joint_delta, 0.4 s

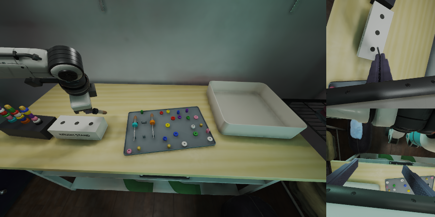R joints 157 70 -98 129 -34 115 -109, 201 -280 355, 0 0 -100, 0 100 0, 128. L joints 124 56 -125 119 78 -87 1, 465 355 160, 27 37 -89, 79 45 43, 2. Torso joints 333. Base. Camera 152 9 506, 71 8 -70, 11 -99 0

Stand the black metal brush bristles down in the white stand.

L504528496476472437286498 B500500500
